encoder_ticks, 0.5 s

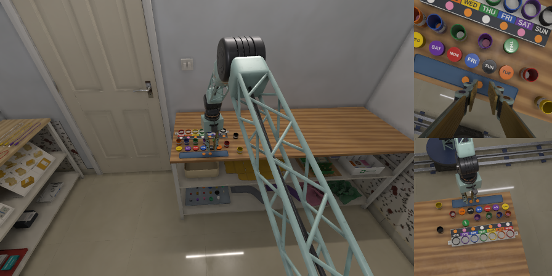R joints -7 63 74 -1 42 -4, 980 115 59, 1 -1 -100, 19 -98 1, 29. Torso joints 208. Camera 66 205 870, 78 -5 -62, -6 -100 0
1967,2765,2891,2040,2528,2008,29,208

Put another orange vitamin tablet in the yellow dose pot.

1962,2770,2895,2048,2523,2006,29,208
